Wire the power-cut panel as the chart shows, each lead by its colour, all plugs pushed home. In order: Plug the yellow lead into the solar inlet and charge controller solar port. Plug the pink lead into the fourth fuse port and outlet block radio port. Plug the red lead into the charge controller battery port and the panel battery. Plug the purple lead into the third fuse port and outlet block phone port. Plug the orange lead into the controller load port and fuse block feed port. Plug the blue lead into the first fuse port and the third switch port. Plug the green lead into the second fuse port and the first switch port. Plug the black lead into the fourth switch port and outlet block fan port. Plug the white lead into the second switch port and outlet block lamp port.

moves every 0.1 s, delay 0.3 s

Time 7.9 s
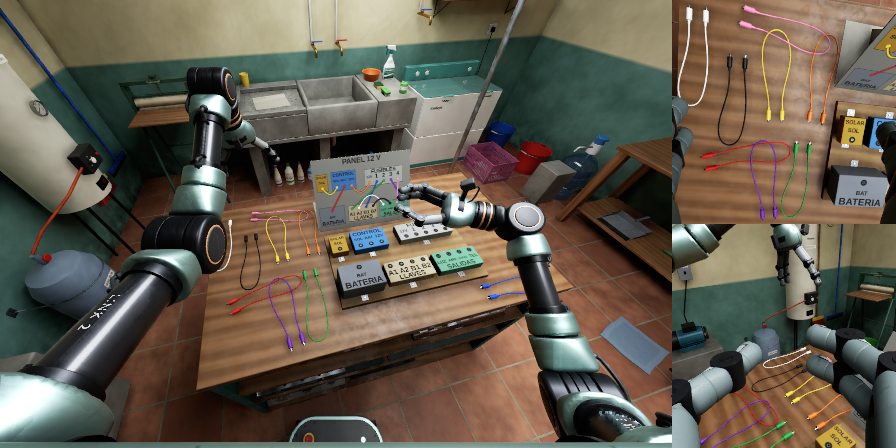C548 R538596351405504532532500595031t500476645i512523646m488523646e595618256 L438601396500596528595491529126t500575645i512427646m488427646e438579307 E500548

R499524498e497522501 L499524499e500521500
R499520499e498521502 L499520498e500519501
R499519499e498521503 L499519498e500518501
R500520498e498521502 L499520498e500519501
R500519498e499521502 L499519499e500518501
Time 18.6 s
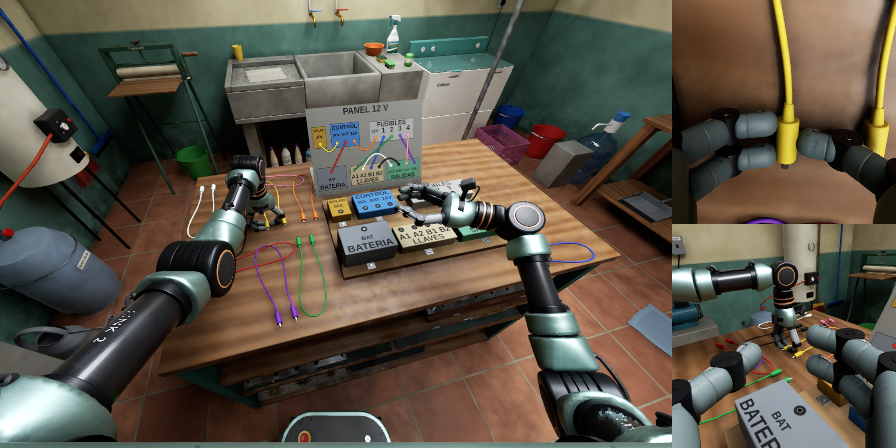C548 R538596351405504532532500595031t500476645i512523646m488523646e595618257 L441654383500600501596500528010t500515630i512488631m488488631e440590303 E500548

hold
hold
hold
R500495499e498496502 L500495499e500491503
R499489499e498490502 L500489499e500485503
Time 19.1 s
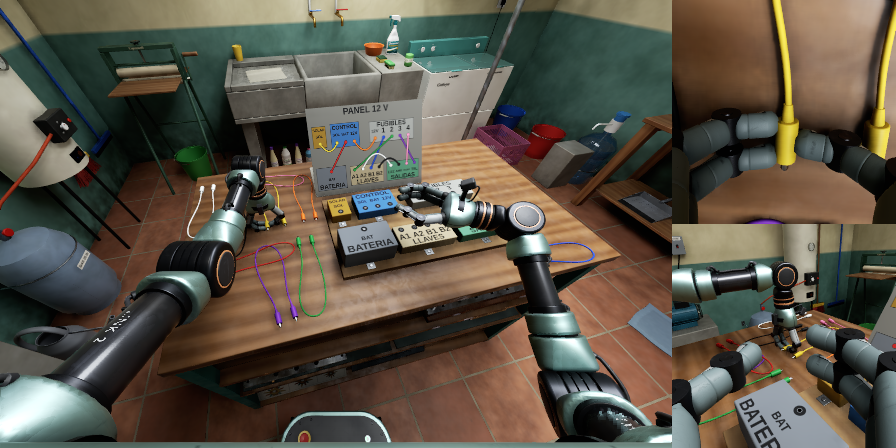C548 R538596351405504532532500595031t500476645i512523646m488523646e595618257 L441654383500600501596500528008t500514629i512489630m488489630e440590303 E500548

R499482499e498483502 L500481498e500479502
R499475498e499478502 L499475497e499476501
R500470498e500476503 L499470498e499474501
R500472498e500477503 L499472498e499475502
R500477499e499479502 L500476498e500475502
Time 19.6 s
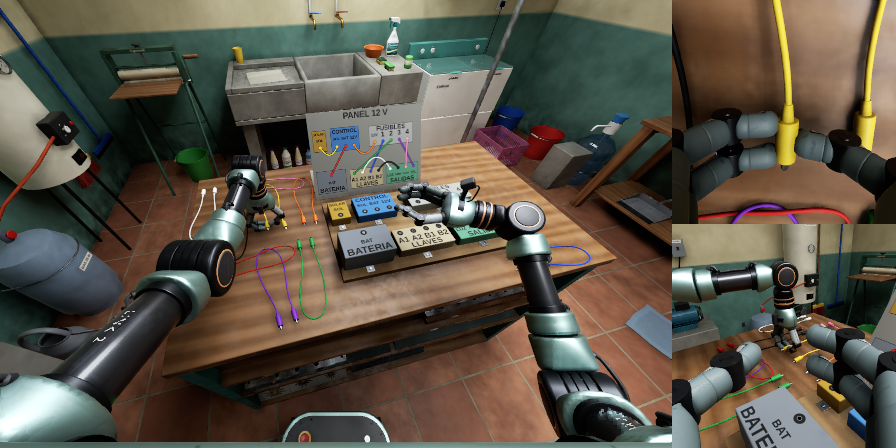C548 R538595351405504532532500595031t500476645i512523646m488523646e595618257 L441653383500600501596500528008t500514629i512489630m488489630e440590302 E500548

R499477499e498479502 L500477498e500475502
R499478499e498479502 L500478498e500475502
R499478499e498479502 L499478498e500475502
R500478499e498479502 L499478498e499475502
R500478498e499480502 L499478498e499476502
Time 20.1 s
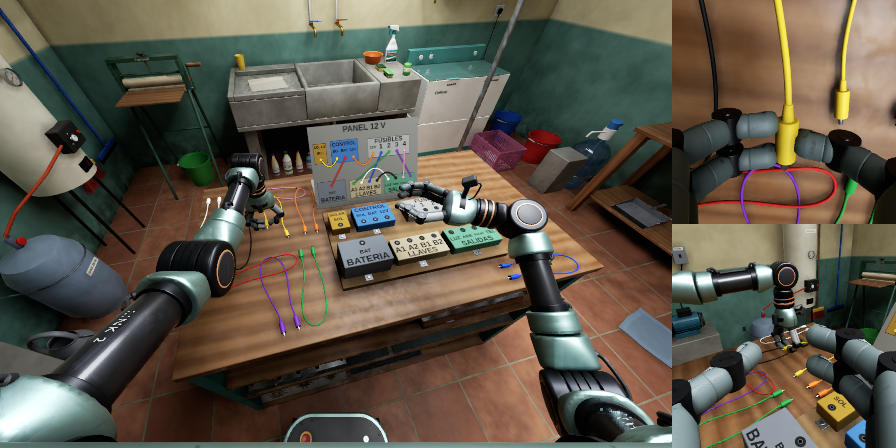C548 R538594351405504532532500595031t500476645i512523646m488523646e595619257 L441652383500600501596500528008t500514629i512489630m488489630e440591302 E500548

R500479498e499480502 L500478498e500476502
R499481499e497480501 L500480498e500475502
R499487499e496483500 L500486498e500476502
hold
hold
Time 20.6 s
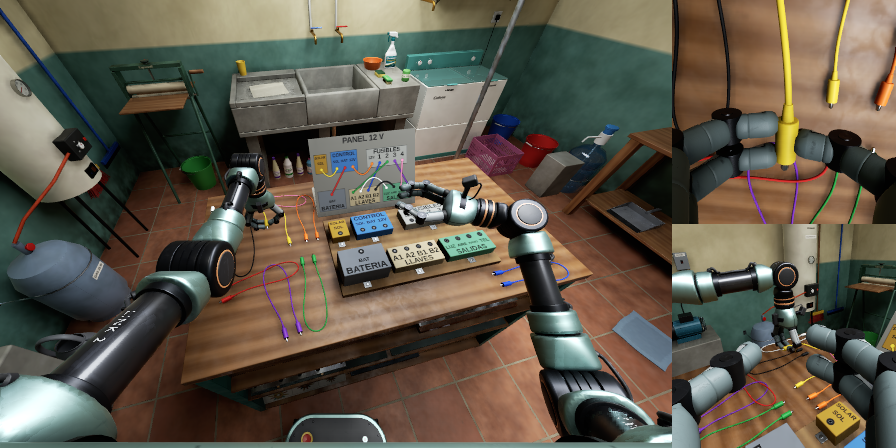C548 R538594351405504532532500595031t500476645i512523646m488523646e596619257 L441652383500600501596500528008t500514629i512489630m488489630e440591303 E500548

hold
hold
hold
R500499498 L502486499501507497500
R500502499 L506476501501516494500
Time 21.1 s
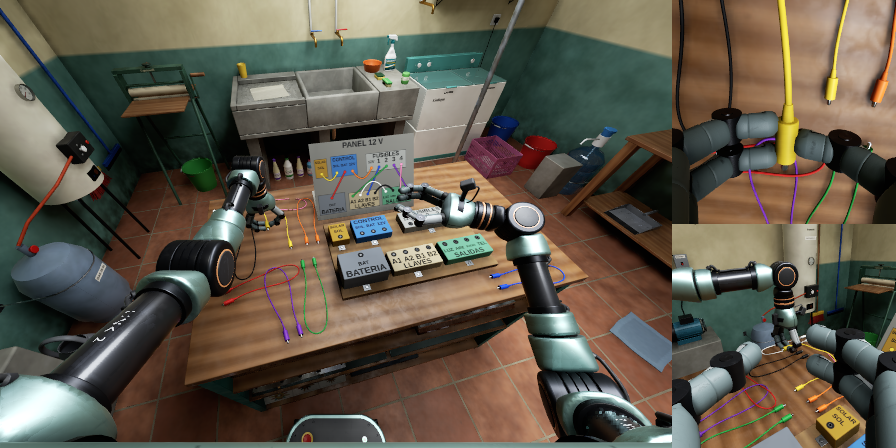C548 R538596351405504532532500595031t500476645i512523646m488523646e595618256 L441654383500600500596500528008t500514629i512489630m488489630e440590303 E500548

R500505500 L510473502503525492500
R500506500 L513476503504532490500
R500506500 L514480503506535490500
R500507500 L515481503507536489500
R500507500 L514484502509535490500
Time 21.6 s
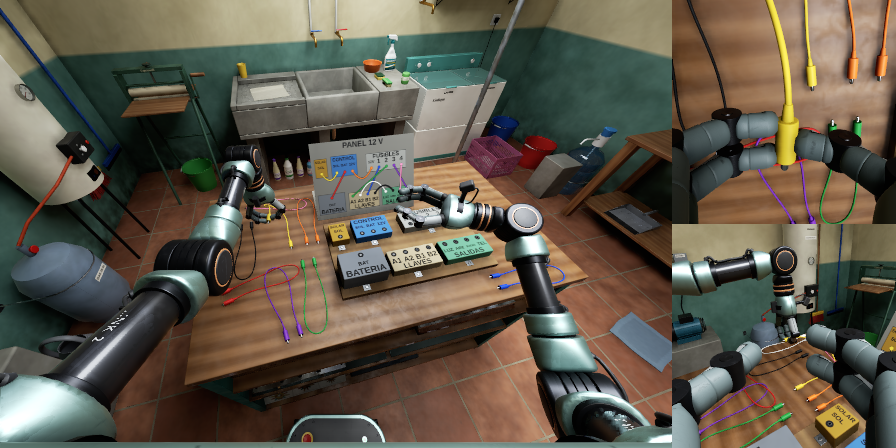C548 R538598352405504532532500595031t500476645i512523646m488523646e594619256 L446645385511599502599489495008t500514629i512489630m488489630e439589303 E500548

R500506500 L514483502511534490500
R500506500 L513484502512534490500
R500507500 L513483502513534490500
R500507500 L513483502515534491500
R500507499 L513482502516533491500i500511493m500511494
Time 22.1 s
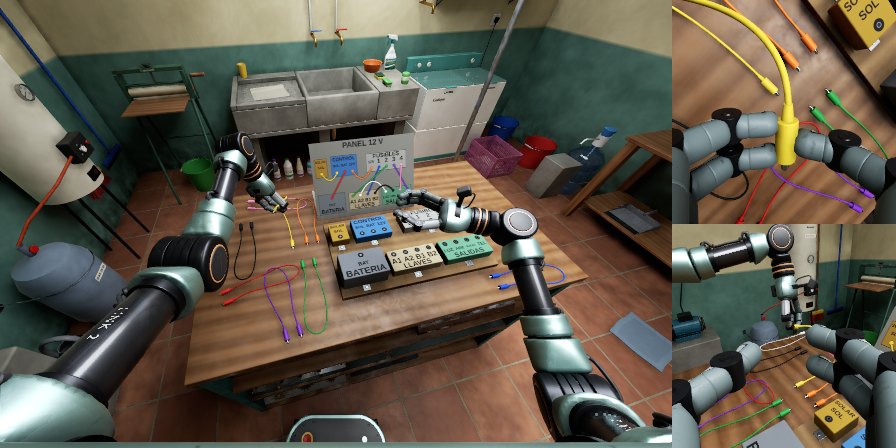C548 R538602352405504532532500595031t500476645i512523646m488523646e593619256 L454637387530595505577480439008t500514629i512489630m488489630e437588304 E500548

R500506499 L512482502517532491500
R500506499 L511482502519531491500
R499506499 L511481502521531491500
R499507499 L510480502522530491500
R500507500 L510480501523528492500
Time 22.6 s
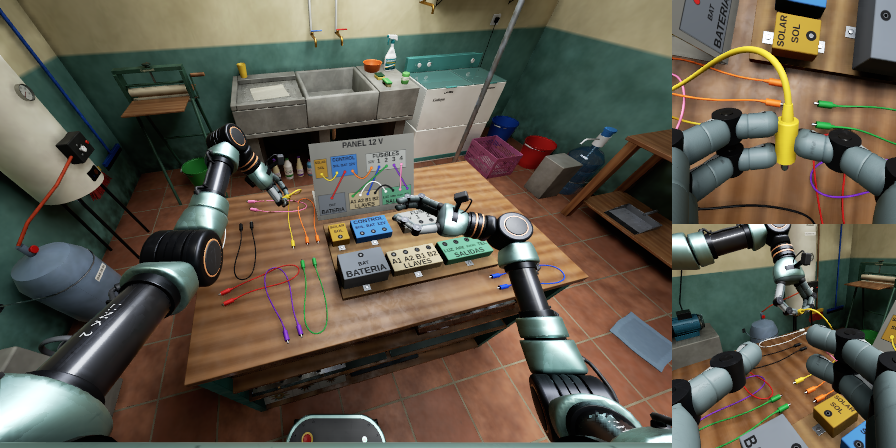C548 R538606353405504532532500595031t500476645i512523646m488523646e592620256 L462627389551586508519498402008t500514629i512489630m488489630e435585305 E500548

R500507500 L510479501524528492500
R500506499 L509479501525527492500
R500507499 L508478502527526492500
R499507499 L508478502528524492500
R499506498 L507477501528523492500
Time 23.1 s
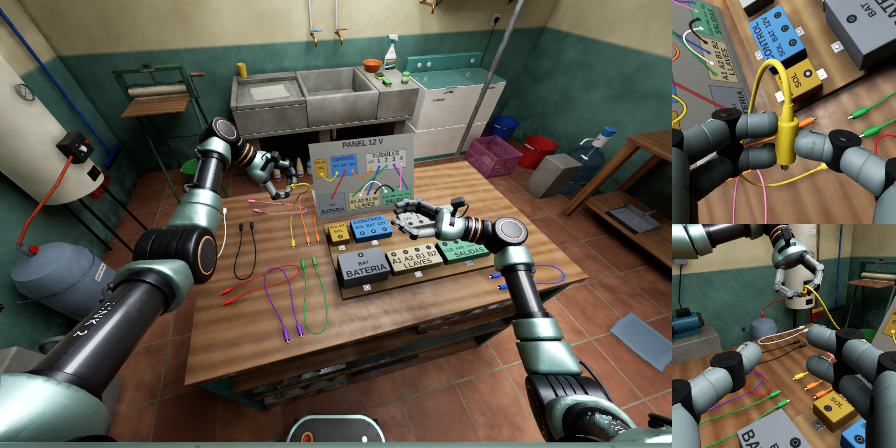C548 R538610353405503532532500595031t500476645i512523646m488523646e591621255 L467617391566574510474535410008t500514629i512489630m488489630e433584305 E500548

R499506498 L506477500529522493500
R500507499 L505476501531521493500
R500507499 L505475501533520493500
R499506498 L504475501532519493500
R499507498 L503475500533517494500
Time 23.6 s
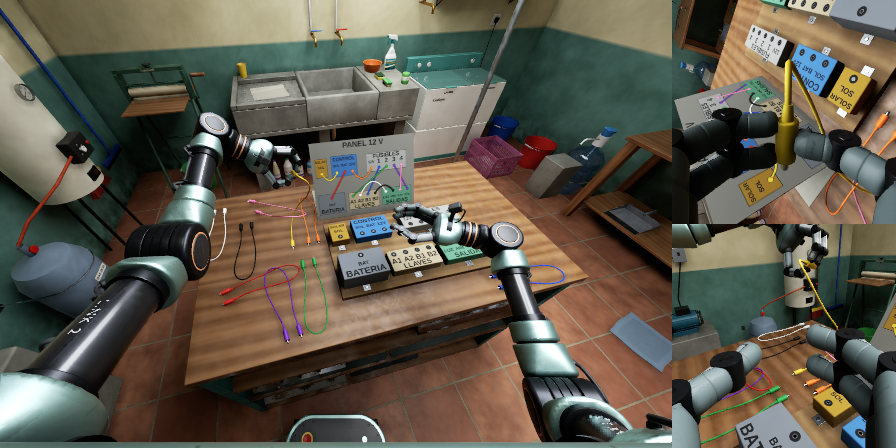C548 R538614353405504532532500595031t500476645i512523646m488523646e590622255 L471605392581558513452577458008t500514629i512489630m488489630e431583306 E500548

R499507498 L502473500534514494500
R499507498 L501474500535513493500
R499507498 L500473501536513493500
R499507498 L499473501536511494500
R499507499 L498473500535508494500
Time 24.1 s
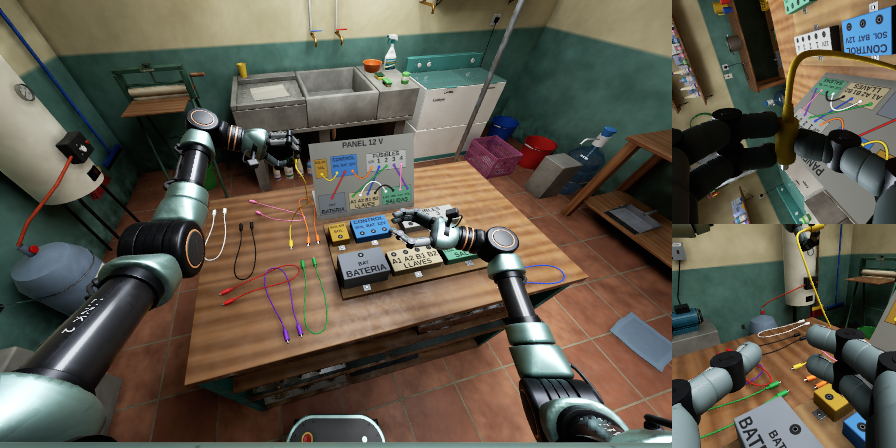C548 R538619353405504532532500595031t500476645i512523646m488523646e588623254 L474590394592536516460586531008t500514629i512489630m488489630e428581306 E500548

R500507498 L497473499536507494500
R499506498 L496474499536506495500
R499504498 L497478499529504496500
R499503498 L498482499520503496500
L499481499510502498500
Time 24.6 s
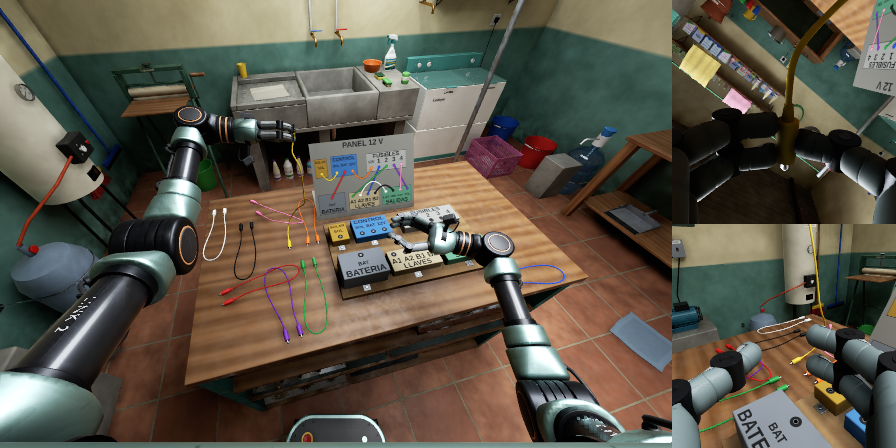C548 R538623352405504532532500595031t500476645i512523646m488523646e587623254 L473578395597517517476555580008t500514629i512489630m488489630e426580306 E500548

L500476498
L500474497
L500476497
L500477498
L500478498
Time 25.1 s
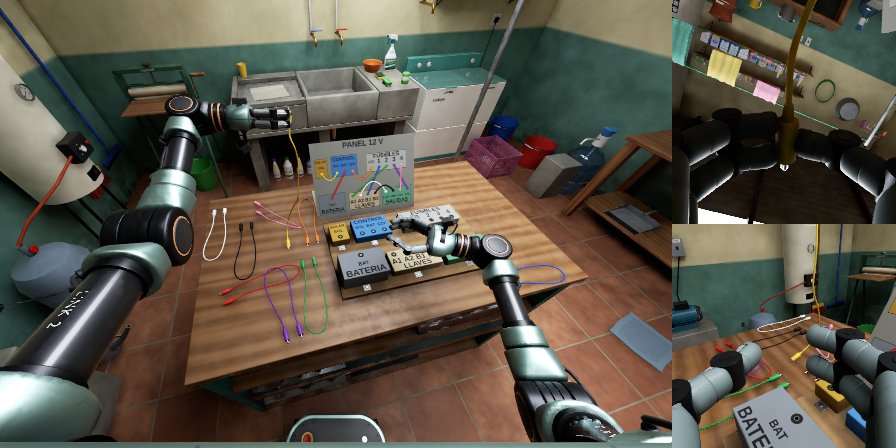C548 R538624352405504532532500595031t500476645i512523646m488523646e587623254 L472565396598508517481534592008t500514629i512489630m488489630e425575308 E500548

L500478498
L500478498
L500479497
L501477496
L509474489
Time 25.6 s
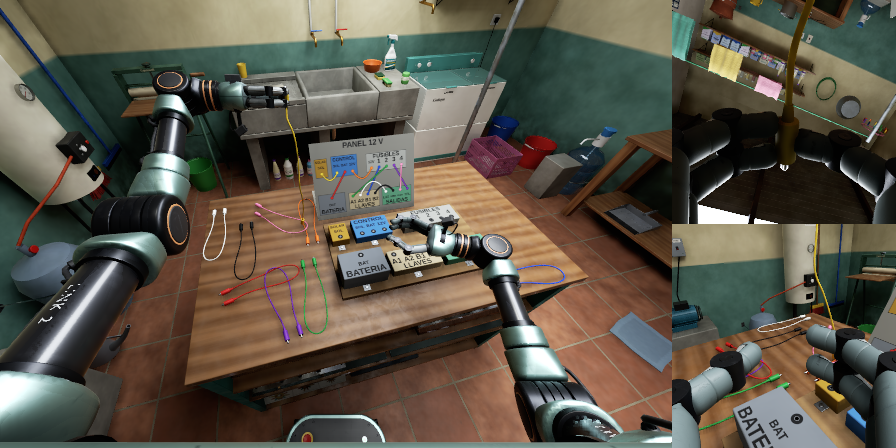C548 R538624352405504532532500595031t500476645i512523646m488523646e587623254 L472554396598508517481534592008t500514629i512489630m488489630e425569309 E500548

R500499499 L518470481
L524470477
L525469476
L524469477
L523469478
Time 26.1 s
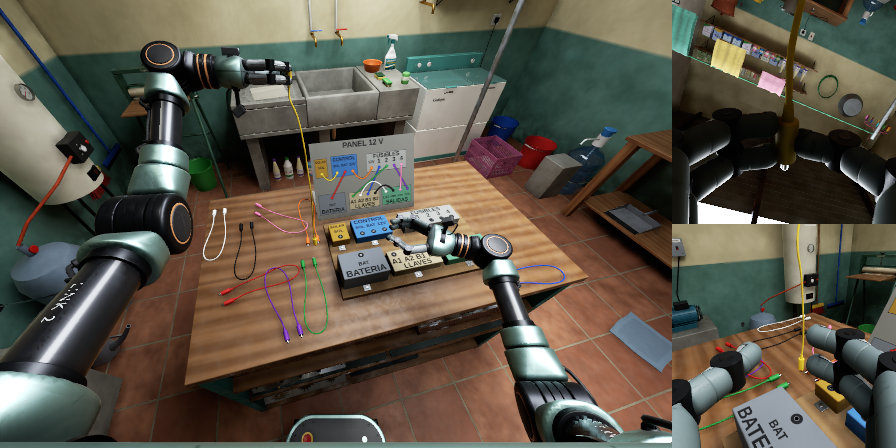C548 R538624352405504532532500595031t500476645i512523646m488523646e587623254 L479540390598509517481534592008t500514629i512489630m488489630e428571309 E500548

L522469478
L522469478
L523468477
L523469477
L523469477
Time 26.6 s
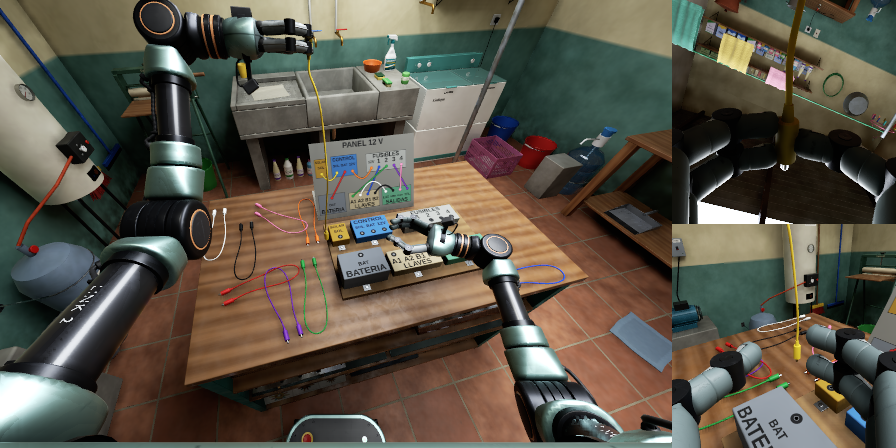C548 R538624352405504532532500595031t500476645i512523646m488523646e587623254 L491524378598509517481534592008t500514629i512489630m488489630e435572309 E500548

L523469478
L523469478
L522471478
L513481486
hold
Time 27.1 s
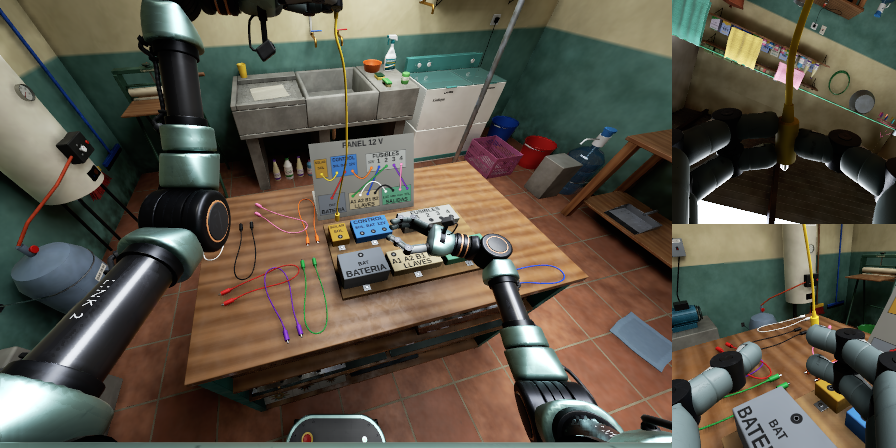C548 R538624352405504532532500595031t500476645i512523646m488523646e587623254 L503509368598509517481534592008t500514629i512489630m488489630e442568310 E500548

L498499499
L497500499
hold
Lt500488494i500510495m500511493
hold
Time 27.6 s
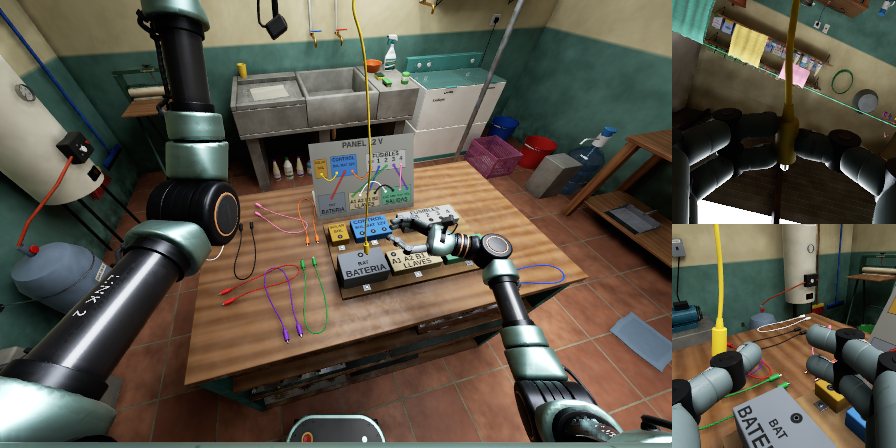C548 R538624352405504532532500595031t500476645i512523646m488523646e586623254 L507503364598509517481534592008t500514629i512489630m488489630e447564311 E500548

L499499497
hold
hold
hold
hold
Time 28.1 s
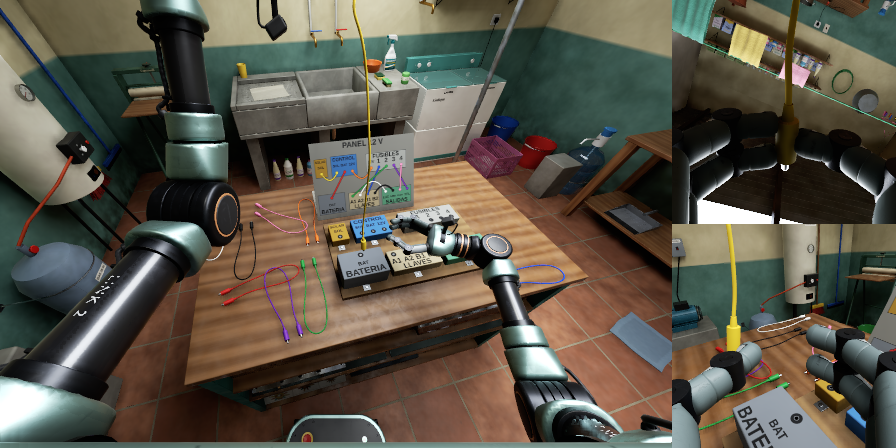C548 R538624352405504532532500595031t500476645i512523646m488523646e586623254 L507503364598508517481534592008t500514629i512489630m488489630e447565311 E500548

hold
hold
hold
hold
hold
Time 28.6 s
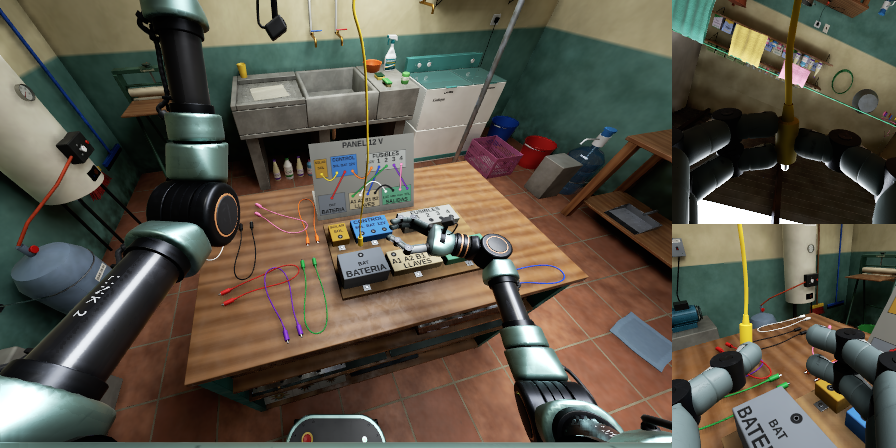C548 R538624352405504532532500595031t500476645i512523646m488523646e587623254 L507503364598508517481534592008t500514629i512489630m488489630e447565311 E500548

hold
hold
hold
hold
hold
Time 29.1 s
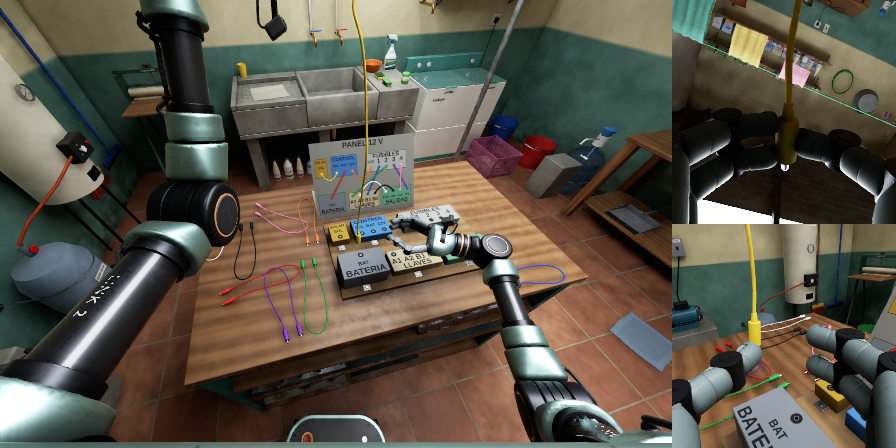C548 R538624352405504532532500595031t500476645i512523646m488523646e587623254 L507503364598508517481534592008t500514629i512489630m488489630e447565311 E500548

hold
hold
hold
hold
hold
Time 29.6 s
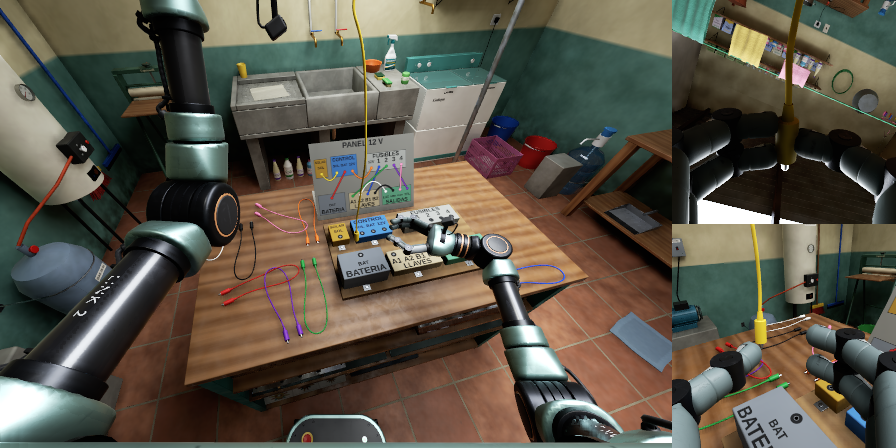C548 R538624352405504532532500595031t500476645i512523646m488523646e587623254 L507503364598508517481534592008t500514629i512489630m488489630e447565311 E500548

hold
hold
hold
hold
hold
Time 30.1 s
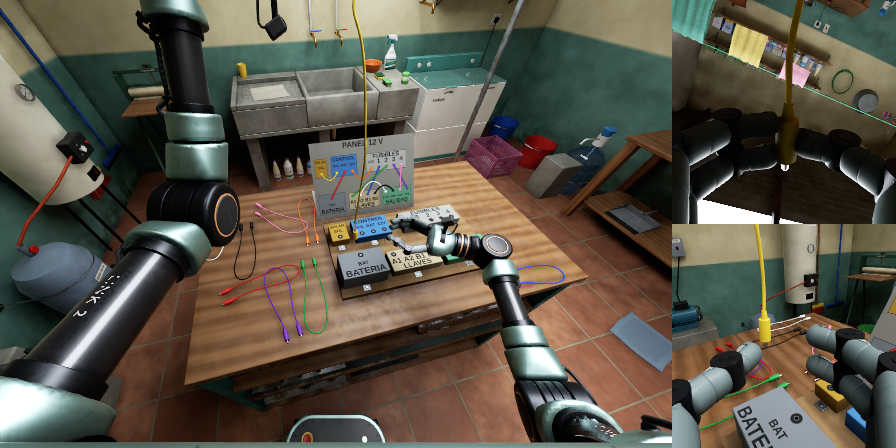C548 R538624352405504532532500595031t500476645i512523646m488523646e587623254 L507503364598508517481534592008t500514629i512489630m488489630e447565311 E500548

hold
hold
hold
hold
hold
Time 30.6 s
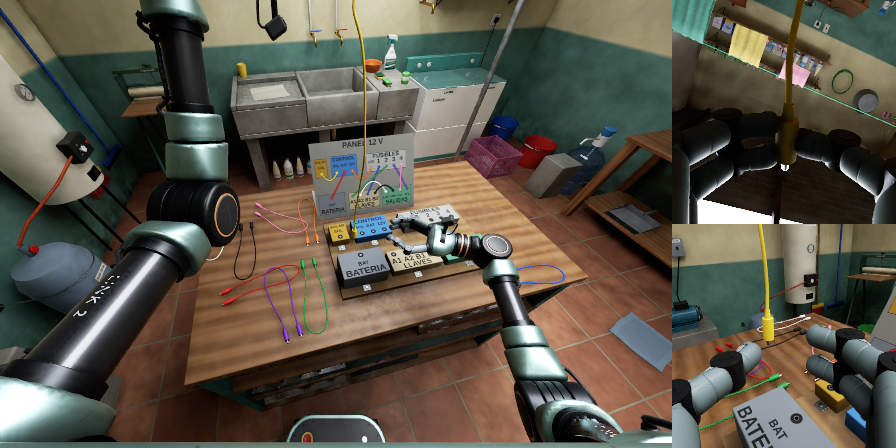C548 R538624352405504532532500595031t500476645i512523646m488523646e587623254 L507503364598508517481534592008t500514629i512489630m488489630e447565311 E500548

hold
hold
hold
hold
Lt500488492m500511494
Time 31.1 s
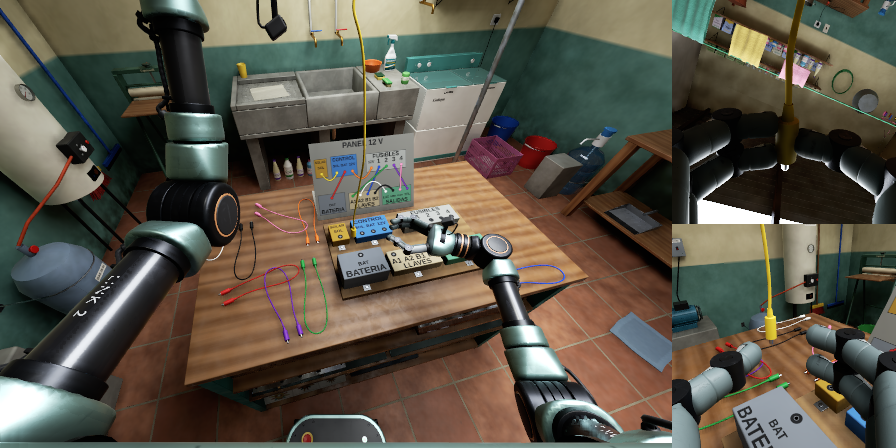C548 R538624352405504532532500595031t500476645i512523646m488523646e587623254 L507503364598508517481534592008t500514629i512489630m488489630e447565311 E500548

hold
hold
hold
hold
hold
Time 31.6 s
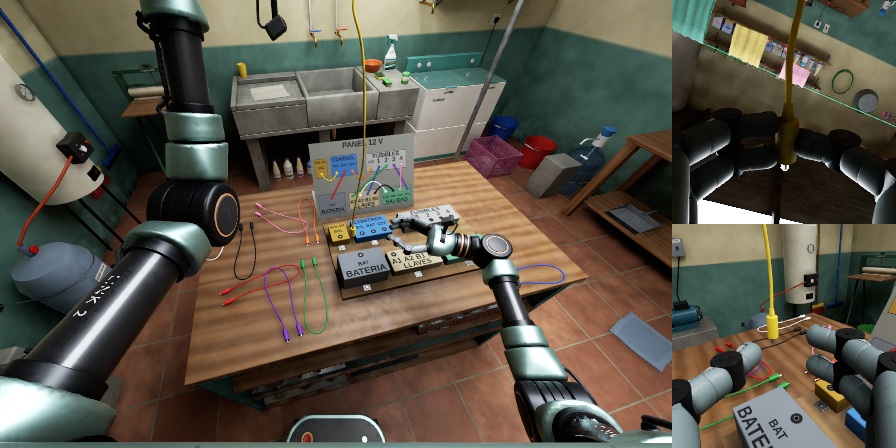C548 R538624352405504532532500595031t500476645i512523646m488523646e587623254 L507503364598508517481534592008t500514629i512489630m488489630e447565311 E500548

hold
hold
hold
hold
hold
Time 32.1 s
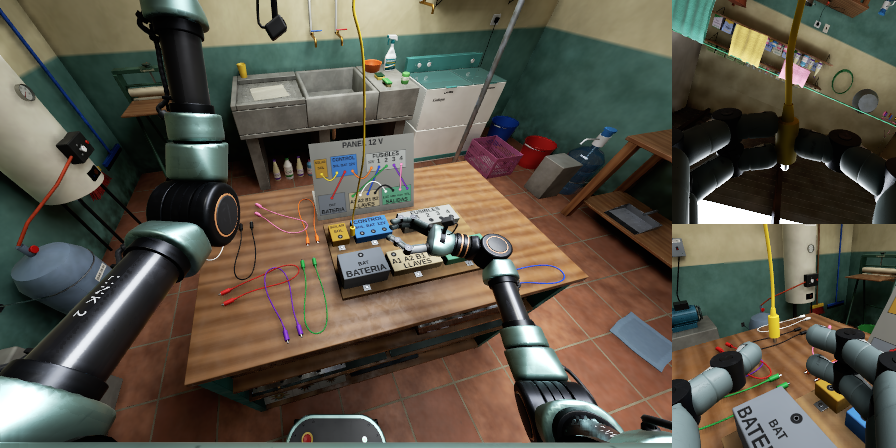C548 R538624352405504532532500595031t500476645i512523646m488523646e587623254 L507503364598508517481534592008t500514629i512489630m488489630e447565311 E500548

R487498499498498495500
R475498499496497489500
R463498503494499485500
R459500508494501485500
R464500509496501489500
R475502506498501494500
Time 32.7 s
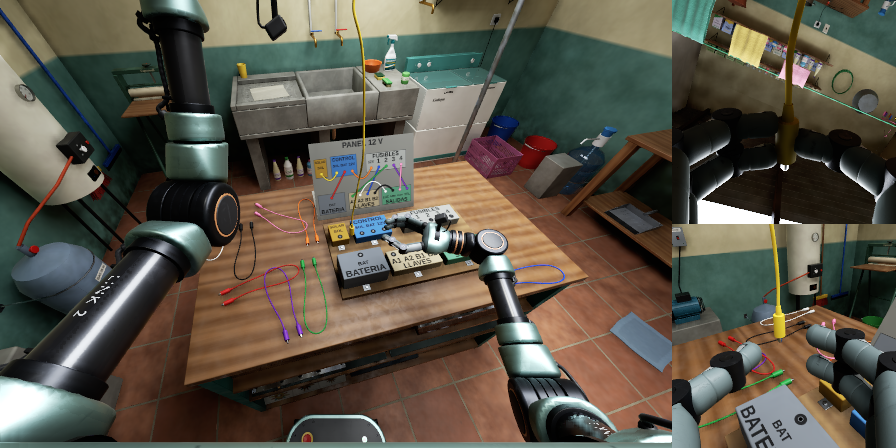C548 R532624352405511529530501596031t500476645i512523646m488523646e583624256 L507503364598509517481534592008t500514629i512489630m488489630e446565311 E500548

R487501502
R497500499
hold
hold
hold
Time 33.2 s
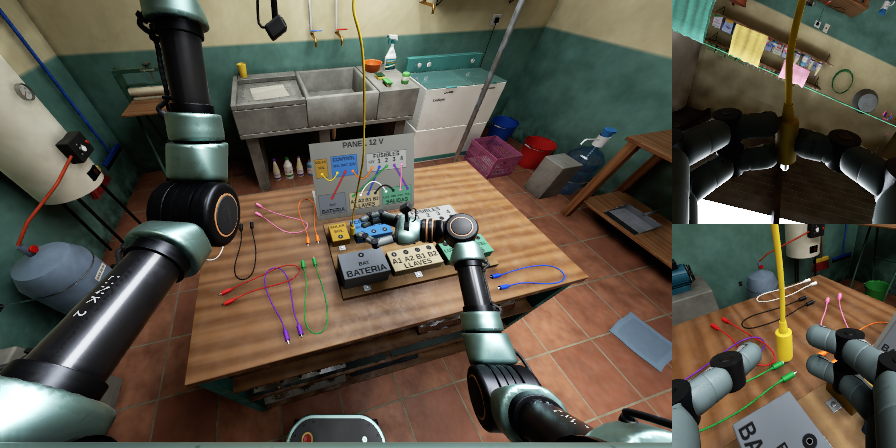C548 R518626356409529530531502595031t500476645i512523646m488523646e570626261 L507503364598508517481534592008t500514629i512489630m488489630e447565310 E500548

hold
hold
hold
R500499499
L500499498
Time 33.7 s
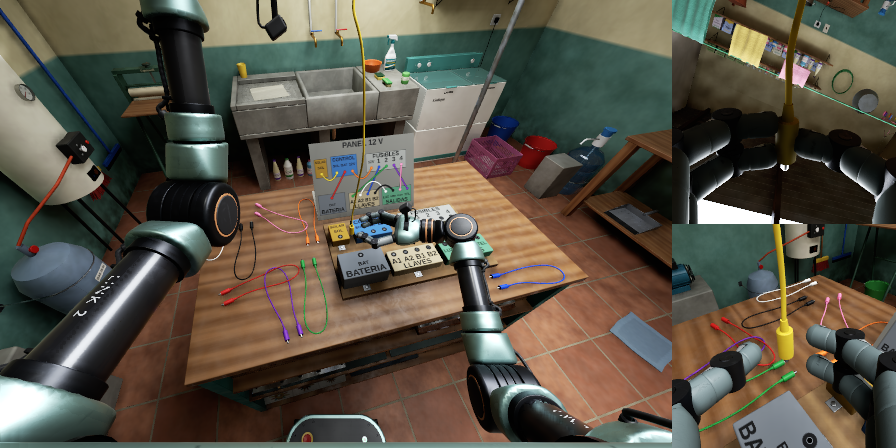C548 R518626356409528530531502595031t500476645i512523646m488523646e570626261 L507503364598508517481534592008t500514629i512489630m488489630e447565311 E500548

hold
R499499499
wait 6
R488501504499500495500t500501500
R479503508498500490500t500504499i500497499m500497499
R482501507498500492500t500504500i500496500m500496500
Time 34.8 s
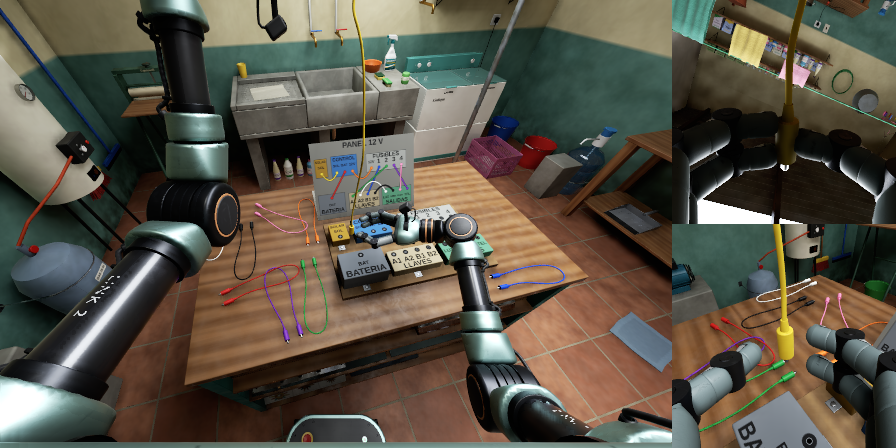C548 R518626356409528530531502595031t500476645i512523646m488523646e570626261 L507503364598508517481534592008t500514629i512489630m488489630e447565311 E500548

hold
Rt500503501i500497501m500497501
Rt500504501i500496501m500496501
Rt500504500i500496500m500496500
Rt500505500i500495500m500495500
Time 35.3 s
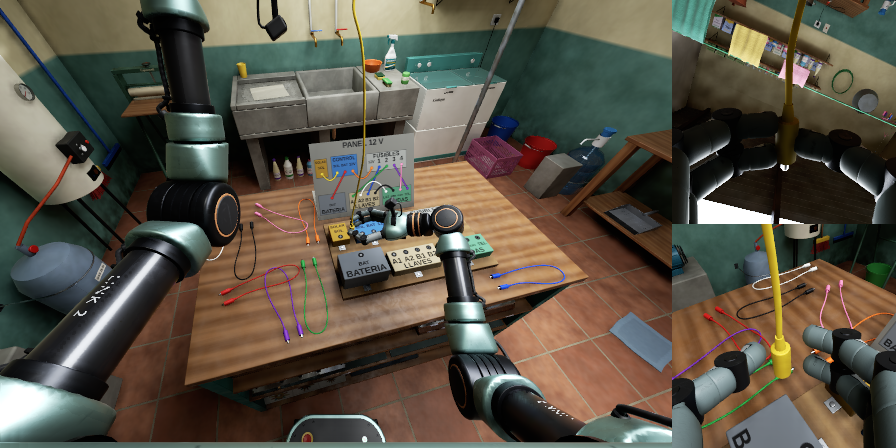C548 R512627359412538529531501595024t500479645i512520646m488520646e563625265 L507503364598508517481534592008t500514629i512489630m488489630e448565310 E500548

Rt500505500i500495500m500495500
Rt500505500i500495500m500495500
Rt500505500i500495500m500495500
Rt500505500i500495500m500495500
Rt500501500i500499500m500499500
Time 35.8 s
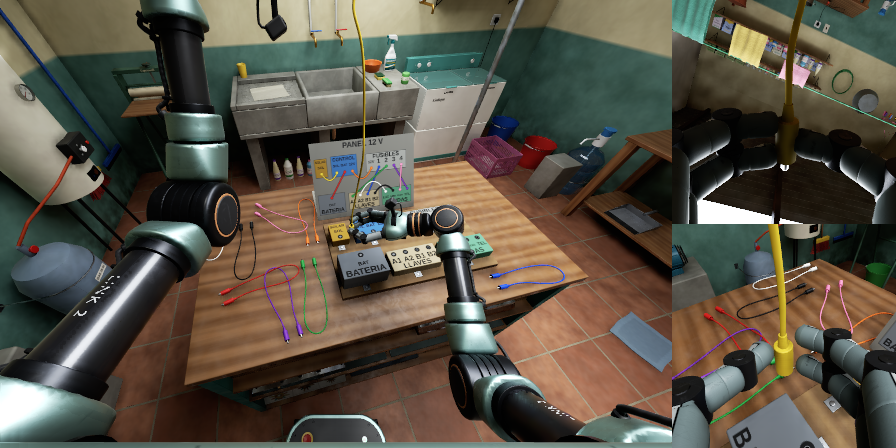C548 R512627359412538529531501595012t500486646i512514647m488514647e563625265 L507503364598508517481534592008t500514629i512489630m488489630e447565311 E500548

Rt500505497i500497498m500496498
Rt500509496i500494497m500493497
Rt500512494i500491496m500491496
Rt500511495
hold
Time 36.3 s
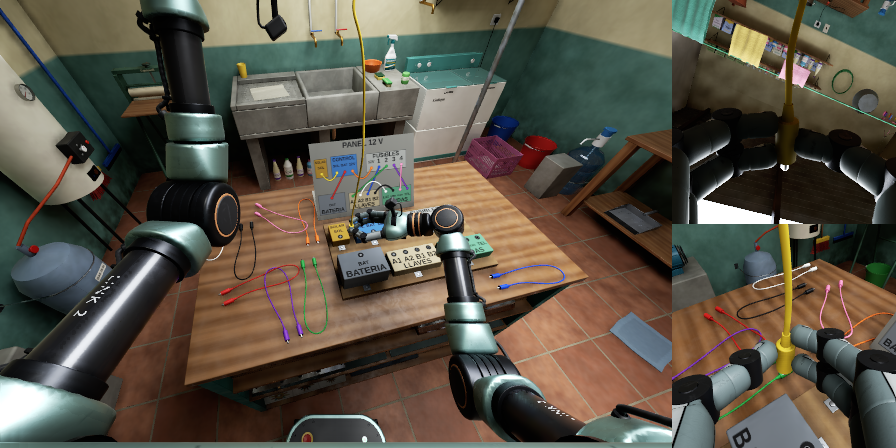C548 R512627359412538529531501595007t500488646i512512647m488512647e563625265 L507503364598508517481534592008t500514629i512489630m488489630e447565311 E500548

hold
R503488501 L490511503496498499500
R507475504 L479525508491497497500
R509463507499500501500 L470538511486496495500
R509456508 L466546512482495495500
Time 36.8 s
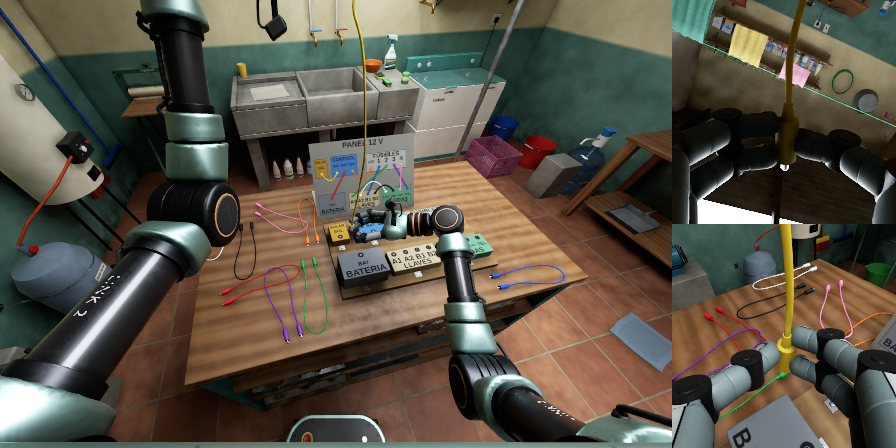C548 R512627359412538529531501595005t500489645i512512646m488511646e563625265 L507503364598508517481534592008t500514629i512489630m488489630e447565311 E500548

R508451507499500500500 L465554510478495495500
R507450505499500500500 L468556507477495495500
R505449504499500501500 L472557503476495495500
R503449503499501501500 L475557500474495495500
R501449503499501500500 L478560499471495495500
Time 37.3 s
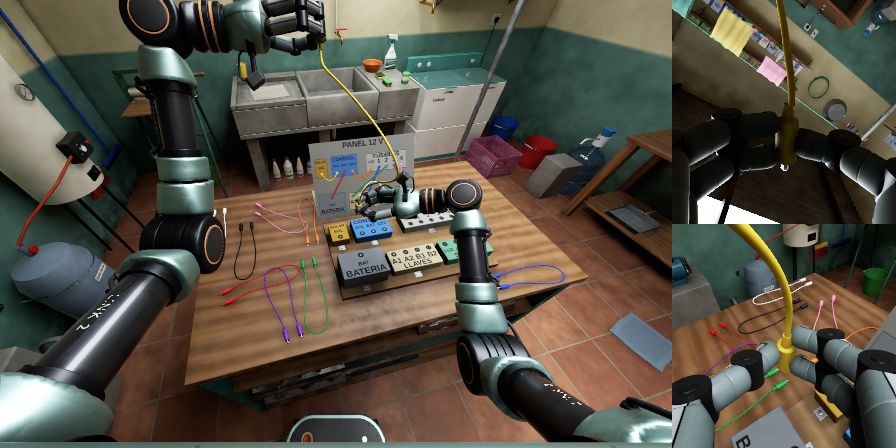C548 R517606363412537528532503595005t500489645i512512646m488511646e568618276 L491527370597507523478563574008t500514629i512489630m488489630e433586304 E500548

R498451502 L482560498470496494500
R495451501499500500500 L485561496469496493500
R494450500 L488562494466495493500
R492450499499501500500 L492561492465495493500
R489450498 L496559492465496492500
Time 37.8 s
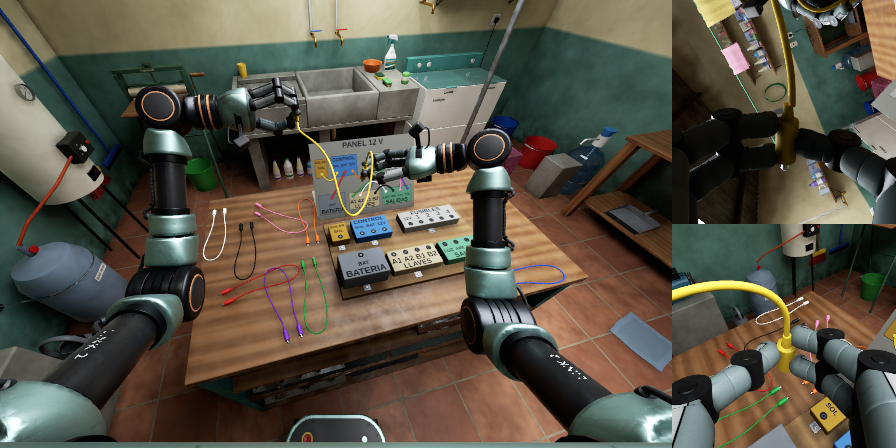C548 R518579365412538528532505594005t500489645i512511646m488511646e569607289 L479560371596510528481593531008t500514629i512489630m488489630e423604291 E500548

R487451496 L500557491464496491500
R485453495 L502555491464495491500
R484454495499501499500 L505553491465495492500
R481453493 L508553490464495492500
R479455490 L512550489465495492500
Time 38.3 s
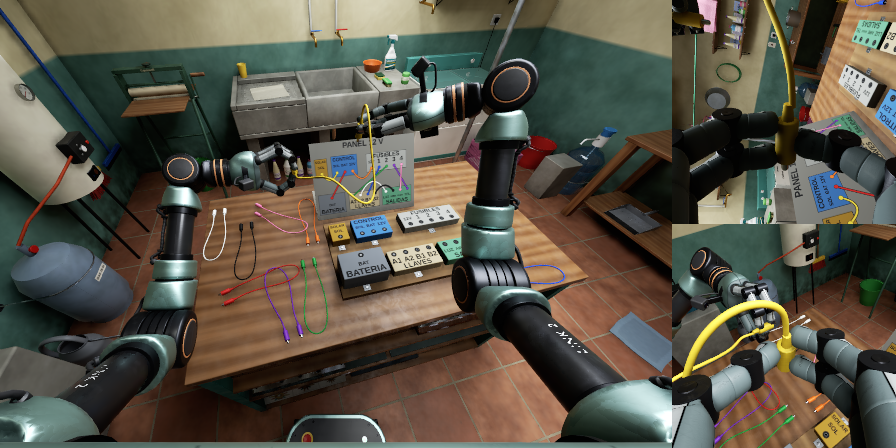C548 R512553365412538528533506594005t500489645i512511646m488511646e562592300 L476592368595514527496594465008t500514629i512489630m488489630e422616277 E500548

R479457489501500499500 L514549488465495491500
R483467490 L513538490472496493500
R488477492 L510525492481498496500i500511494m500510495
R494489495500500500500 L505512495491499498500
hold
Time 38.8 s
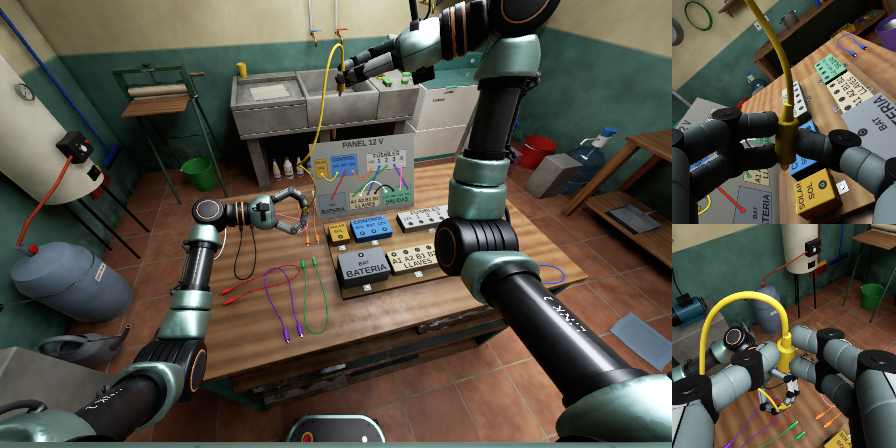C548 R503532362413540529534507594005t500489645i512511646m488511646e554578307 L481617363595517526512558419008t500514629i512489630m488489630e427622269 E500548

hold
hold
hold
R501498498500500500500 L500498499
L501498500
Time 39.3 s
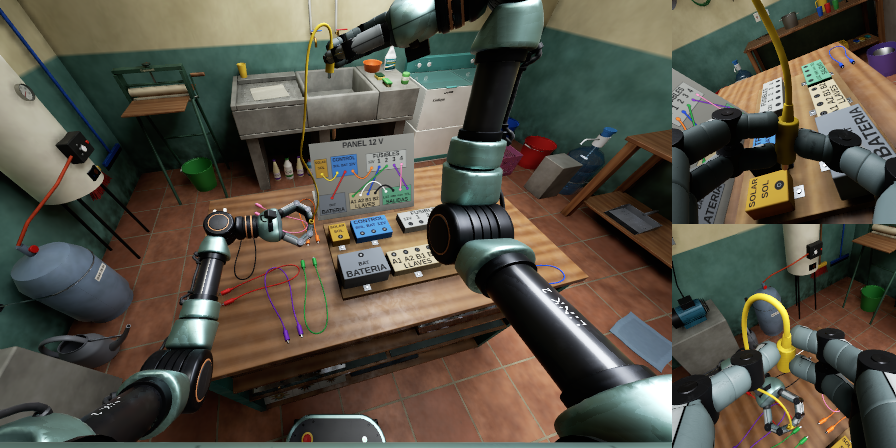C548 R499526360413540529534506594005t500489645i512511646m488511646e550574308 L483625361595517525516542411008t500514629i512489630m488489630e429624267 E500548

R502499498
hold
R501499498
hold
Li500509495m500509495
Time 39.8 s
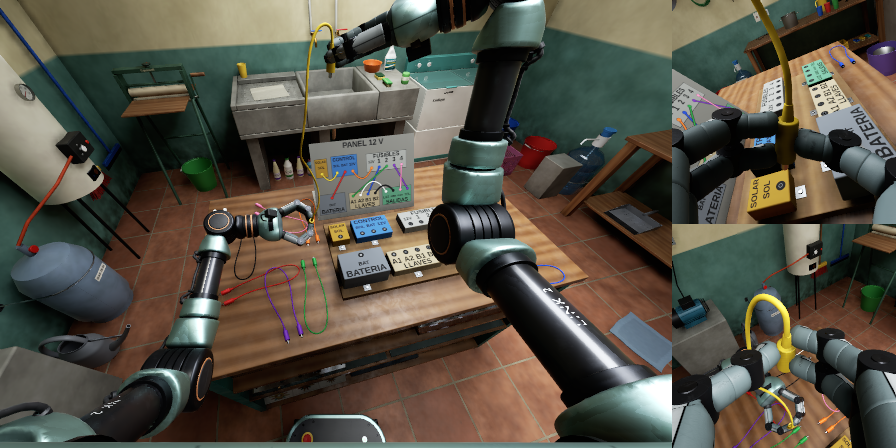C548 R499526360413540529534506594005t500489645i512511646m488511646e551574308 L483624362595517525516542411008t500514629i512489630m488489630e430623268 E500548

Lt500494500i500505501m500504501
Lt500511513i500484515m500484515
Lt500538520i500458520m500457520
Lt500558513i500449515m500448515
Lt500550505i500451503m500450503
Lt500529497i500470496
Lt500511497m500486496
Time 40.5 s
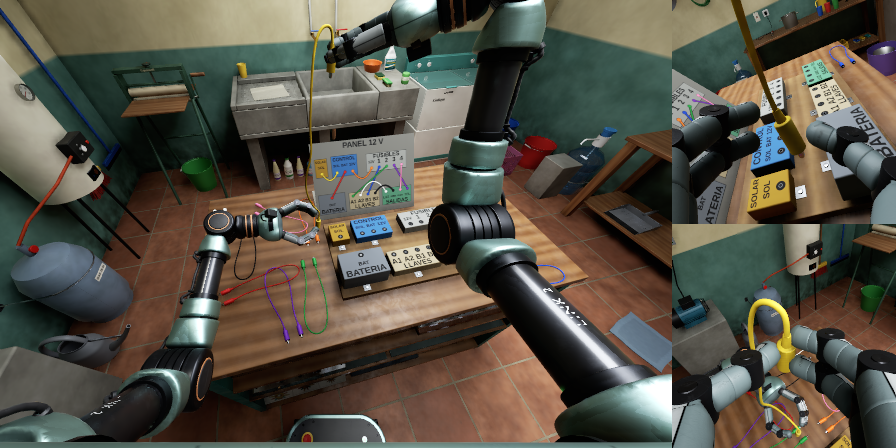C548 R499526360413540529534506594005t500489645i512511646m488511646e551574308 L483624362595517525516542411072t500545649i512456650m488455651e430623268 E500548

hold
L500499499499500500500t500499500i500501499m500501499
L493499496496499498500t500485500i500510500m500510500
L483500493493498495500t500486500i500512500m500511500
L473500489489496492500i500511500m500511500
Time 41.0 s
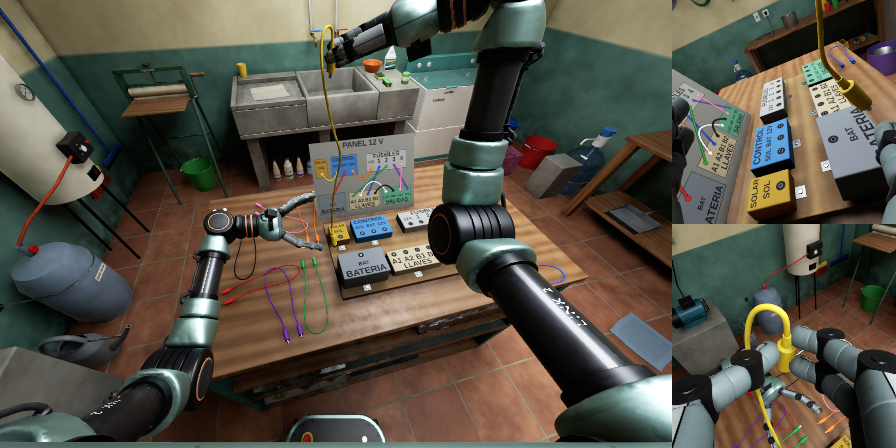C548 R499526360413540529534506594005t500489645i512511646m488511646e551574308 L483624362595517525516542411126t500574646i512427647m488427647e430623268 E500548

L466499486485496490500t500494499i500511499m500510499
L464498485483496489500t500496500i500511500m500510500
L464497485483496488500t500496500i500511500m500511500
L471496487487497490500t500495500i500512500m500512500
L479496490490498493500t500493500i500512500m500511500
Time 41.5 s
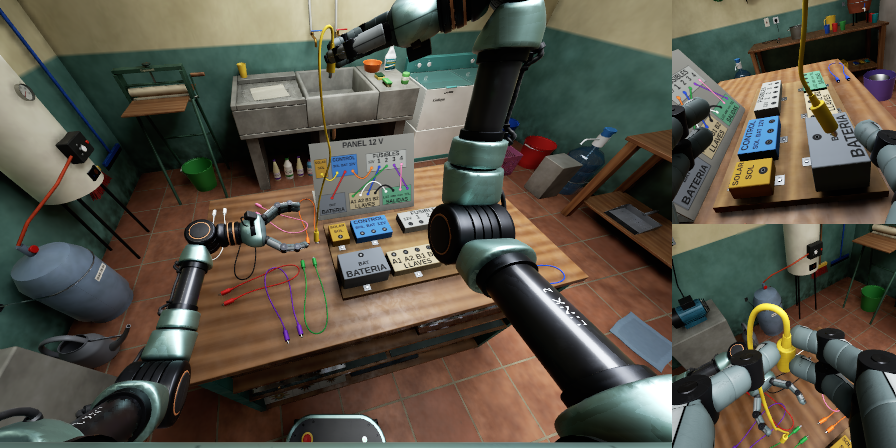C548 R499526360413540529534506594005t500489645i512511646m488511646e551574308 L469624357596510528526518405096t500558646i512445646m488444647e418624261 E500548

L490497494495499496500t500492500i500512500m500511500
Lt500492500i500512500m500512500
Lt500492500i500512500m500512500
L502499499500500500500t500492500i500512500m500512500
L501499499t500491500i500511500m500512500
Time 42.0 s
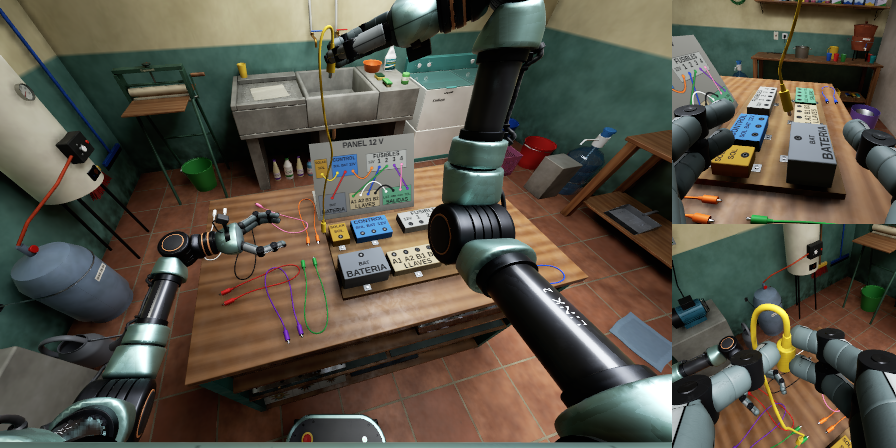C548 R499526360413540529534506594005t500489645i512511646m488511646e551574308 L459623353595503530530500405074t500550646i512460647m488458647e410623256 E500548

Lt500489500i500505500m500506500
Lt500488500i500504500m500506500
Lt500488500i500502500
Lt500498499i500503499m500504499
Lt500492498i500508498m500508498
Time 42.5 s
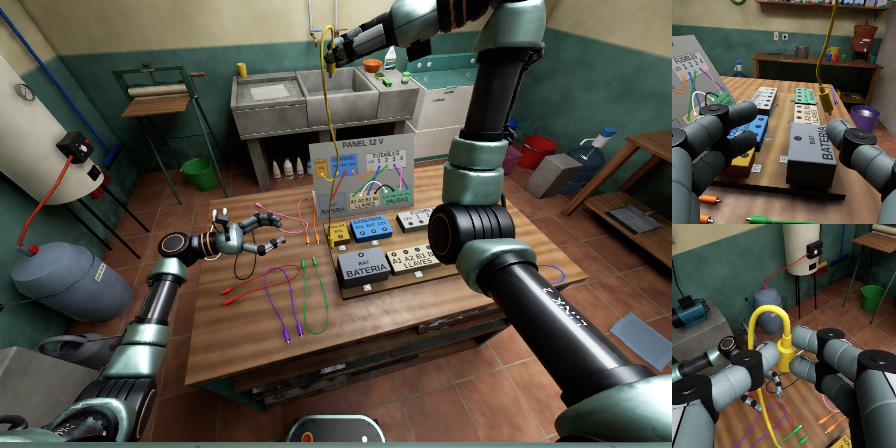C548 R499526360413540529534506594005t500489645i512511646m488511646e551574308 L459623353595503530530499405046t500537646i512474647m488473647e409623256 E500548

Lt500498500i500501500m500501500
Lt500490498i500504499m500505499
Lt500498501i500497501m500496501
hold
Lt500502501i500497501m500496501
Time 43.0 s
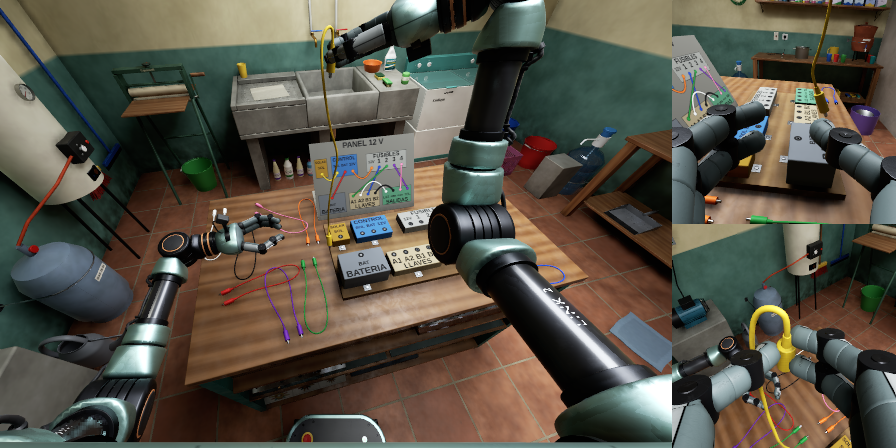C548 R499526360413540529534506594005t500489645i512511646m488511646e551574308 L459623353595503530530499405031t500527645i512479646m488479646e409623256 E500548

hold
hold
hold
hold
hold
